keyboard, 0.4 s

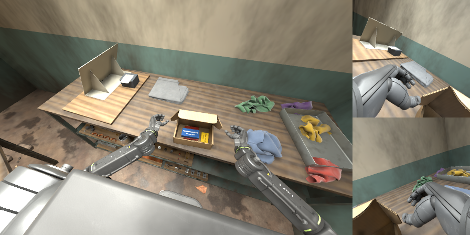R 270 510 311, -40 50 77, 85 -11 52, 26, tips 13 20 104, 18 59 106, 3 59 105, -10 59 102, -23 61 92. L -62 514 381, 70 42 57, 63 0 -78, 26, tips 13 -20 104, 17 -59 105, 3 -59 105, -11 -59 102, -23 -62 92. Base. Head 15 53. Camera 1488, 0 80 61, 100 0 0

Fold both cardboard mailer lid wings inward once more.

R> a12 f19 w7 i1 e9 j6 x1 L> d13 f18 w1 q6 x1
